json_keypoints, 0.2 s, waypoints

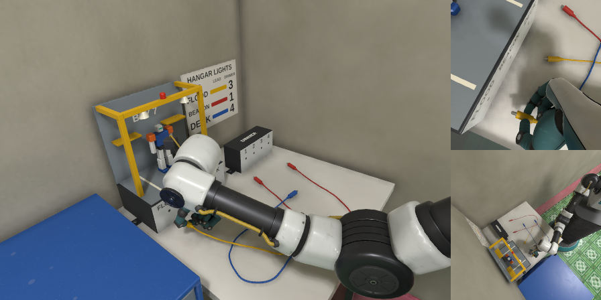R 596 -312 34, 48 32 -82, -37 -77 -52, 1, tips 18 35 106, 19 56 108, 7 45 63, -10 43 55, -22 42 50. Base. Camera 344 109 497, 28 -83 -48, -96 -28 -7
{"arm": {"points": [539.1, -350.3, 132.1, 600.2, -303.7, 39.4, 592.5, -319.8, 28.5], "thumb": [17.5, 34.5, 106.0], "index": [18.6, 55.9, 107.8], "middle": [6.5, 44.9, 62.6], "ring": [-10.1, 43.3, 55.1], "little": [-22.2, 42.0, 50.1]}, "base": [0.0, 0.0, 0.000]}

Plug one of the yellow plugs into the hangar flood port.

{"arm": {"points": [559.0, -361.1, 134.3, 620.0, -315.7, 40.9, 612.2, -330.9, 30.5], "thumb": [18.5, 41.7, 102.0], "index": [19.7, 49.2, 104.4], "middle": [6.5, 44.9, 62.9], "ring": [-10.6, 43.0, 55.7], "little": [-21.9, 42.0, 50.0]}, "base": [-0.2, -0.2, 0.000]}
